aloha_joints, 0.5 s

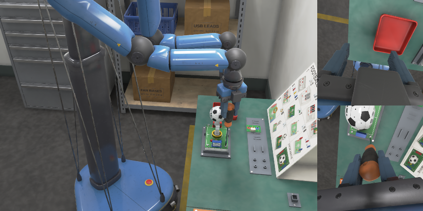R joints -38 43 50 0 -93 66, 549 149 212, 0 0 -100, 48 88 0, 33. L joints 36 -5 103 0 -98 0, 342 409 114, 0 0 -100, 59 -81 0, 82. Torso joints 832. Base. Camera 1123 -775 1045, -57 56 -60, 72 70 -3
[0.632, -0.088, 1.794, -0.003, -1.704, -0.001, 0.88, -0.660, 0.754, 0.866, 0.000, -1.622, 1.159, 0.35, 0.832, 0.000, 0.000, 0.000]

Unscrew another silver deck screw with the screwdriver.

[0.632, -0.088, 1.794, -0.003, -1.704, -0.001, 0.88, -0.665, 0.756, 0.860, -0.001, -1.617, 2.311, 0.00, 0.832, 0.000, 0.000, 0.000]
